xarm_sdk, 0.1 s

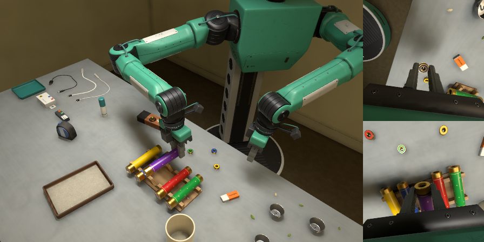R 537 -469 102, 1 10 -99, 85 52 6, 29. L 581 -222 91, -2 -14 -99, 80 -60 7, 20. Camera 1181 -557 793, -75 11 -65, 14 99 1
right.set_servo_cartesian([537.0, -469.3, 101.8, 176.3, -4.5, 121.4])
right.set_gripper_position(225)
left.set_servo_cartesian([581.1, -222.3, 91.5, 176.1, 6.8, 52.5])
left.set_gripper_position(154)

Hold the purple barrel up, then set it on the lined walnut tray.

right.set_servo_cartesian([542.8, -458.9, 125.3, 174.3, -9.9, 115.1])
right.set_gripper_position(3)
left.set_servo_cartesian([583.3, -230.2, 116.0, 173.9, 13.5, 58.6])
left.set_gripper_position(4)
